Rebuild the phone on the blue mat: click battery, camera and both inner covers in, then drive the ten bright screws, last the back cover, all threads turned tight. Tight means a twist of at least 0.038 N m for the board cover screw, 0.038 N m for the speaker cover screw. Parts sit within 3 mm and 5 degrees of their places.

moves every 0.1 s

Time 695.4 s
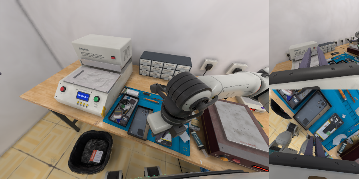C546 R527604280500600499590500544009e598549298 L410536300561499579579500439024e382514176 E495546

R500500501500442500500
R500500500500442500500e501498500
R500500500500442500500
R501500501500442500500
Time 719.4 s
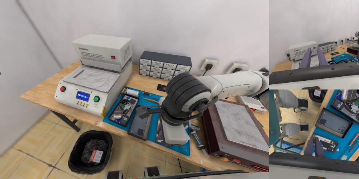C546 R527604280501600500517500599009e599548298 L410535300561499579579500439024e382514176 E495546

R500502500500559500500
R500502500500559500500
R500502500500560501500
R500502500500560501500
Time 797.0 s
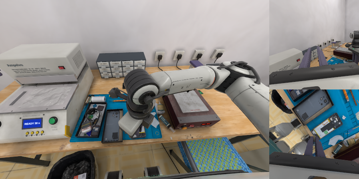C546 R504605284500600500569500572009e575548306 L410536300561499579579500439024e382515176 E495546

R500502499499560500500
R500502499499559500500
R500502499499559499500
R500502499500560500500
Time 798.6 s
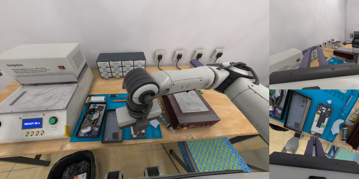C546 R504604284500600500592500540009e575548306 L410536300561499579579500439024e382515176 E495546

R501500500500442500500
R500500500500442500500
R500500501500441500500
R500500501500441500500
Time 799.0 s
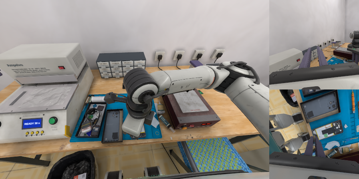C546 R504604285500600500526500596009e575548306 L410536300561499579579500439024e382515176 E495546

R500500500500442500500
R500500500500442500500
R500500501500442500500
R500500501500442500500
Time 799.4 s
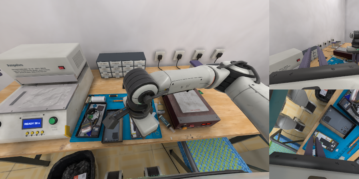C546 R504605285501600500442500581009e575547306 L410536300561499579579500439024e382515176 E495546

R499499500500441500500
R499499500500441500500
R499500500500442500500
R500501500500442500500
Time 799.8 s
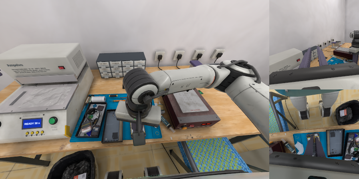C546 R504604285500600500400500506009e575547306 L410536300561499579579500439024e382515176 E495546

R500500500500442500500
R500500500500441500500
R499500500501441500500
R499500500501442500500
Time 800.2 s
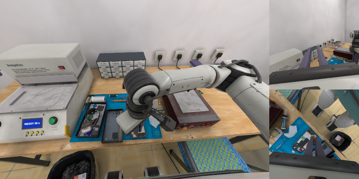C546 R503604285499600501433500426009e575547306 L410536300561499579579500439024e382515176 E495546

R500500499500446499500
R501502499500466499500
R501503499500492500500
R501503500500523500500
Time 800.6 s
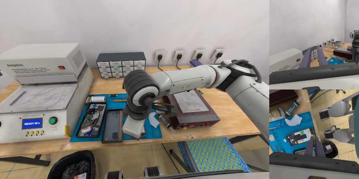C546 R504605285500600501462501408009e575547306 L410536300561499579579500439024e382515176 E495546

R501502500500547500500
R501502500500557500500
R501502500500560500500
R501502500499560500500
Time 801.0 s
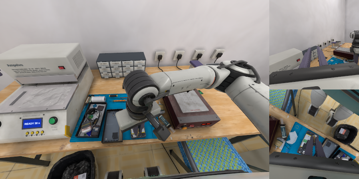C546 R504605285500600501410501457009e575547306 L410536300561499579579500439024e382515176 E495546

R501502500499560500500
R501502500500560500500
R501502500500559500500
R501502500499559500500
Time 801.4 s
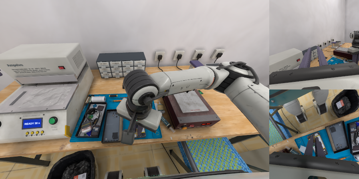C546 R504605285500600501415500553009e575548306 L410536300561499579579500439024e382515176 E495546

R501502500499560500500
R501502499500560499500
R501502499500560499500
R501502499500560500500
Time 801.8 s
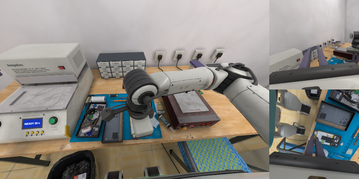C546 R504605285501600500488500599009e575549306 L410536300561499579579500439024e382515176 E495546

R501502499500560500500
R501502499499559500500e502500499
R500502499499559500500e502489500
R500502500500560500500
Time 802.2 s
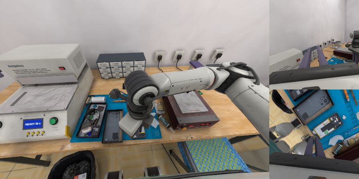C546 R504606284500600499569501572009e576549306 L410537300561499579579500439024e382515176 E495546

R500502500500560500500e500496500
R500502500500560500500
R500502500500559500500
R500502500499559500500
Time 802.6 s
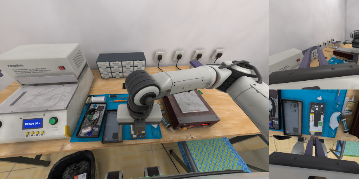C546 R504605284499600500600501491009e576547306 L410537300561499579579500439024e382515176 E495546

R500502500499556500500
R500502500500535499500
R500502499500513499500
hold
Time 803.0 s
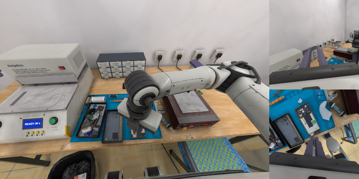C546 R504605284499600500587501451009e576548306 L410537300561499579579500439024e382515176 E495546

hold
R500500500
R500499500500496500500
R500498501500475500500
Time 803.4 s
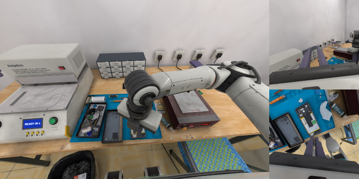C546 R504605284499600500591501458009e576548306 L410537300561499579579500439024e382515176 E495546

R500499500500453500500
R500500500500444500500
R500500500500442500500
R500500500500442500500
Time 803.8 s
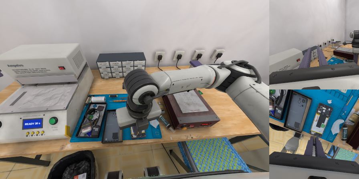C546 R504605284500600499592500540009e575547306 L410537300561499579579500439024e382515176 E495546

R501500500500442500500
R501500501500442500500
R500500501500442500500
R500500501500441500500
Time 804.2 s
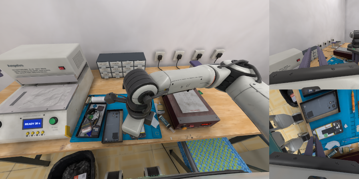C546 R504605285501600499527500596009e575547306 L410537300561499579579500439024e382515176 E495546

R500500500500441500500
R500500500500442500500
R500500500500442500500
R500500500500441500500
